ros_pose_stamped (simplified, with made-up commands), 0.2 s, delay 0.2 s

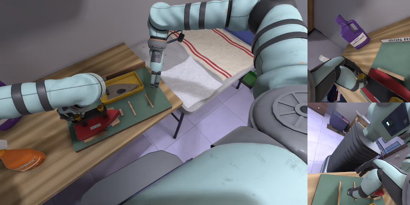R 396 -236 179, 0 0 -100, -78 63 0, 44, tips 12 11 105, 18 68 105, 4 68 105. L 411 78 136, 0 0 -100, -40 -91 0, 15, tips 16 -26 104, 17 -54 105, 3 -53 105. Base. Camera 89 -37 620, 43 -27 -86, -49 -87 3
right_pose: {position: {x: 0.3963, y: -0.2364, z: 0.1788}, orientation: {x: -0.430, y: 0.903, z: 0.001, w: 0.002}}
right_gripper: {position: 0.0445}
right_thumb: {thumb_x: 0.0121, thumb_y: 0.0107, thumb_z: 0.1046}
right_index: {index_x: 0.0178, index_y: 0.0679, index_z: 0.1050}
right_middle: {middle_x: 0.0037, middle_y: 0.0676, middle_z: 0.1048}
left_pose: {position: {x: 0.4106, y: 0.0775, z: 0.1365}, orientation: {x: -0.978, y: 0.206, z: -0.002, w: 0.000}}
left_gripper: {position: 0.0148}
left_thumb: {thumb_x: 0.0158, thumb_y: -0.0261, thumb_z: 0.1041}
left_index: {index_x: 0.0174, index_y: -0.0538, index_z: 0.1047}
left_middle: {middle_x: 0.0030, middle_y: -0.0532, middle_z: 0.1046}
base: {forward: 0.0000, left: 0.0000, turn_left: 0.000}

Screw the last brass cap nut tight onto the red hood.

right_pose: {position: {x: 0.3961, y: -0.2359, z: 0.1790}, orientation: {x: -0.430, y: 0.903, z: 0.000, w: 0.002}}
right_gripper: {position: 0.0446}
right_thumb: {thumb_x: 0.0123, thumb_y: 0.0108, thumb_z: 0.1046}
right_index: {index_x: 0.0182, index_y: 0.0688, index_z: 0.1056}
right_middle: {middle_x: 0.0037, middle_y: 0.0677, middle_z: 0.1048}
left_pose: {position: {x: 0.4098, y: 0.0781, z: 0.1369}, orientation: {x: -0.971, y: 0.237, z: -0.001, w: 0.000}}
left_gripper: {position: 0.0000}
left_thumb: {thumb_x: 0.0108, thumb_y: -0.0382, thumb_z: 0.1001}
left_index: {index_x: 0.0175, index_y: -0.0463, index_z: 0.1025}
left_middle: {middle_x: 0.0036, middle_y: -0.0510, middle_z: 0.1040}
